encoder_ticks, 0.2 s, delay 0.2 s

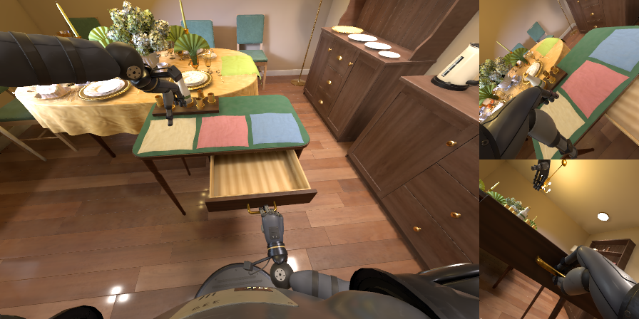R joints -9 36 -63 107 -91 -68 111, 377 -130 714, 81 -1 -59, 59 -1 81, 0, tips 15 42 123, 23 50 125, 6 47 121, -10 43 56, -22 42 50. L joints -55 147 51 90 96 -43 41, 642 160 1022, 0 0 -100, -97 26 0, 96, tips 15 12 123, 21 -106 124, 4 -106 125, -13 -107 122, -28 -104 102. Torso joints 642. Base. Head -6 50. Camera 129 -8 1349, 64 -7 -77, -11 -99 0
1949,2452,1330,3262,1009,1275,3309,0,15,42,123,23,50,125,6,47,121,-10,43,56,-22,42,50,1419,3716,2628,3075,3137,1561,2513,96,15,12,123,21,-106,124,4,-106,125,-13,-107,122,-28,-104,102,642,0,0,2048,1979,2616

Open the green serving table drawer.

1940,2457,1327,3273,1002,1267,3305,0,15,41,123,23,49,125,6,46,121,-10,43,56,-22,42,50,1422,3715,2628,3079,3135,1561,2516,96,15,12,123,21,-106,124,4,-106,125,-13,-107,122,-28,-104,102,643,0,0,2048,1978,2616
